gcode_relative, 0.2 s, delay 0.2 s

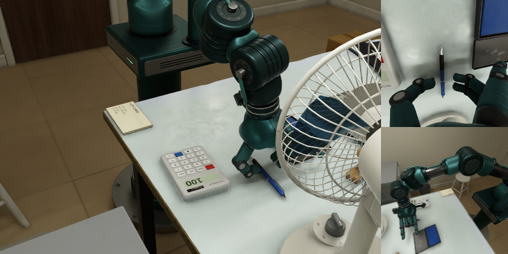R 100 759 25, -19 2 -98, -98 10 19, 33, tips 0 -27 128, 35 99 133, 12 24 131, -12 24 131, -35 103 129. Camera 532 1214 543, -40 -72 -57, -88 48 0

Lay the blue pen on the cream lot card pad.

G91 G1 X-0.2 Y0.2 Z-3.0 A0.0 B0.0 C0.0 S28.1
M100 (thumb) 0.0 2.5 0.2
M100 (index) 0.0 0.5 -1.4
M100 (middle) 0.0 -4.0 -0.1
M100 (ring) 0.0 -4.0 -0.1
